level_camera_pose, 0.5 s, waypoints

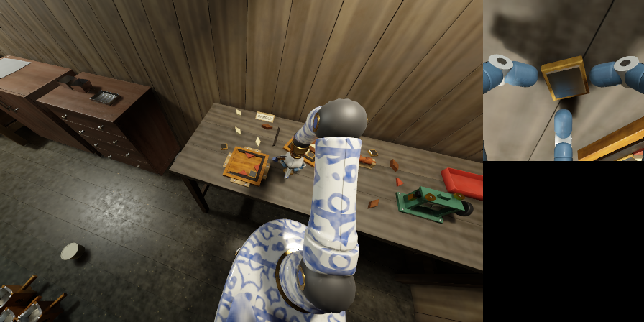R 247 761 448, 1 100 0, 45 -1 89, 50, tips 0 -33 133, 28 17 134, -28 16 133. Base. Camera 1583, 0 83 56, 100 0 0
R562690362501600500545499589050t500500500i500500500m500500500 B500500500

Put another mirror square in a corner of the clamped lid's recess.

R562694362501600500545499589050t500499500
